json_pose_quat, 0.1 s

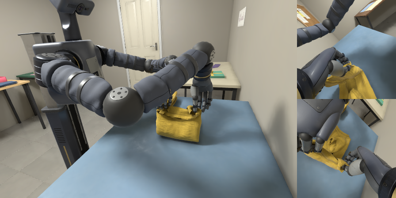R 565 -176 149, -12 -31 -94, 33 89 -33, 3, tips 16 40 123, 21 59 125, 4 58 124, -13 54 121, -27 56 109. L 424 -125 149, -10 -27 -96, 33 90 -29, 2, tips 16 -41 123, 21 -57 125, 4 -58 126, -12 -53 121, -28 -54 109. Base. Camera 422 -719 432, -7 92 -38, 100 4 -8
{"right": {"position": [0.565, -0.176, 0.149], "rotation": [0.032, -0.174, -0.971, 0.163], "gripper": 0.003, "thumb": [0.016, 0.040, 0.123], "index": [0.021, 0.059, 0.125], "middle": [0.004, 0.058, 0.124], "ring": [-0.013, 0.054, 0.121], "little": [-0.027, 0.056, 0.109]}, "left": {"position": [0.424, -0.125, 0.149], "rotation": [0.027, -0.175, -0.974, 0.144], "gripper": 0.002, "thumb": [0.016, -0.041, 0.123], "index": [0.021, -0.057, 0.125], "middle": [0.004, -0.058, 0.126], "ring": [-0.012, -0.053, 0.121], "little": [-0.028, -0.054, 0.109]}, "base": [0.000, 0.000, 0.000]}

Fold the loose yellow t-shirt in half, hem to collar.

{"right": {"position": [0.573, -0.151, 0.151], "rotation": [0.034, -0.174, -0.967, 0.185], "gripper": 0.000, "thumb": [0.017, 0.052, 0.119], "index": [0.021, 0.050, 0.122], "middle": [0.004, 0.054, 0.123]}, "left": {"position": [0.433, -0.100, 0.151], "rotation": [0.030, -0.175, -0.971, 0.162], "gripper": 0.000, "thumb": [0.017, -0.052, 0.119], "index": [0.020, -0.048, 0.122], "middle": [0.004, -0.053, 0.124], "ring": [-0.013, -0.051, 0.121]}}
